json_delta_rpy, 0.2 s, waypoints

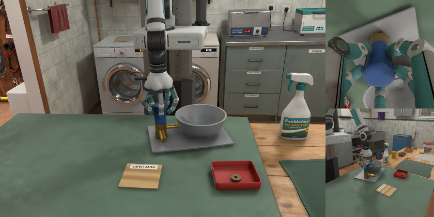R 517 97 127, 0 0 -100, -59 81 0, 50, tips 0 -33 146, 31 -10 146, 19 27 146, -19 27 146, -31 -10 146. Base. Camera 1451 334 568, -89 -22 -41, -22 98 -4

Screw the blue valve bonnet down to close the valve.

{"arm": {"position": {"x": 0.1, "y": -0.8, "z": 0.0}, "rotation": {"roll": -0.3, "pitch": -0.4, "yaw": -1.0}, "thumb": {"thumb_x": 0.0, "thumb_y": 1.0, "thumb_z": 0.0}, "index": {"index_x": -0.3, "index_y": -0.1, "index_z": -0.1}, "middle": {"middle_x": 0.4, "middle_y": -0.5, "middle_z": -0.1}, "ring": {"ring_x": 0.0, "ring_y": 0.1, "ring_z": 0.0}, "little": {"little_x": 0.7, "little_y": 0.7, "little_z": -0.1}}}
